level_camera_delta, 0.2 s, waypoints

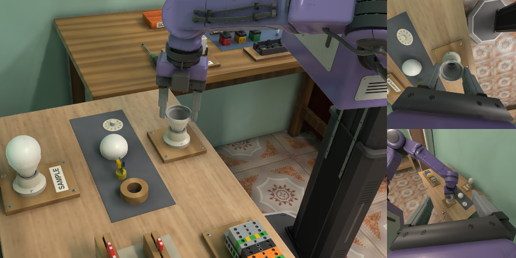R 80 195 970, -23 48 -85, -96 -24 12, 94. L 16 537 748, 0 100 0, 100 0 -7, 54. Camera 626, 5 61 79, 100 -9 0

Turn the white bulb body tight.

R500500499 L499500499500567500495
